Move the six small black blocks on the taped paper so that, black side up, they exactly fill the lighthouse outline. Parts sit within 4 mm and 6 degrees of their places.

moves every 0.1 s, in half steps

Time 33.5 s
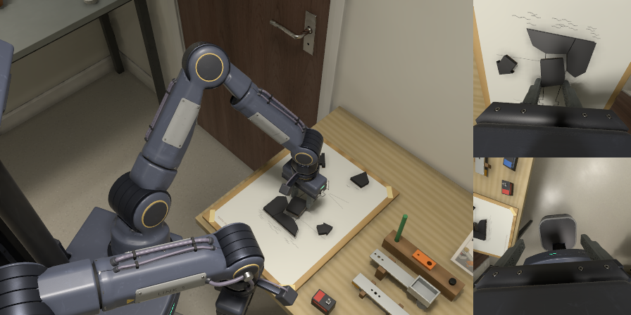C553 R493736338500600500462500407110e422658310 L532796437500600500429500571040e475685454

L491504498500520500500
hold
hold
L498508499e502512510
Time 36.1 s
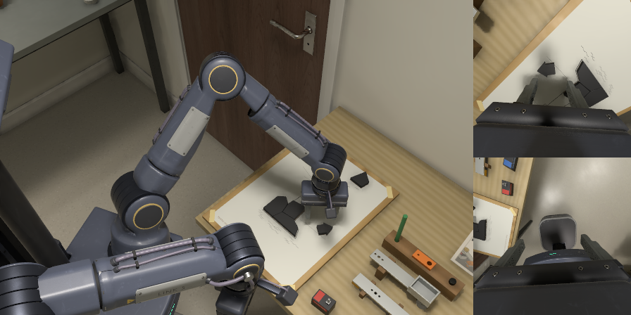C553 R493736338500600500462500407110e422659310 L544790420500600500400500501055e484685444

L523492467501454498500
L509496484500476500500
hold
hold
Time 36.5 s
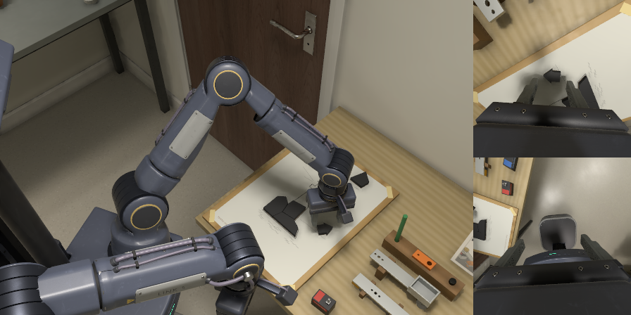C553 R493736338500600500463500407110e422659310 L546790417499600500401499485055e487685441

L498512499
L500528500501500498500e512518508
L499538502
L497538500
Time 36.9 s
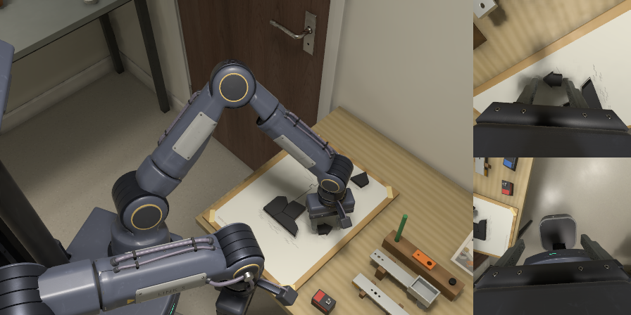C553 R493736338500600500462500407110e422659310 L546796417500600500401500485055e490688442

L496528499
L498520499500500500476
L498512499
L498506499
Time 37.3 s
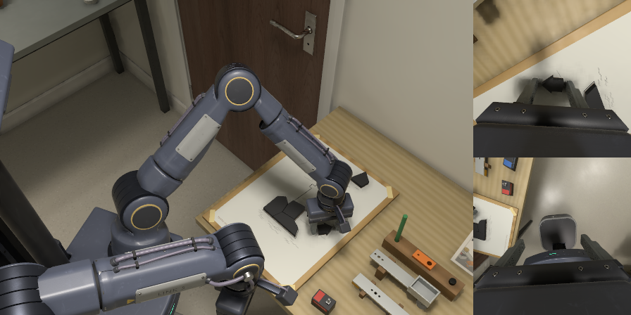C553 R493736338500600500462500407110e422659310 L546801417500600500401500485055e492691442

hold
hold
hold
hold
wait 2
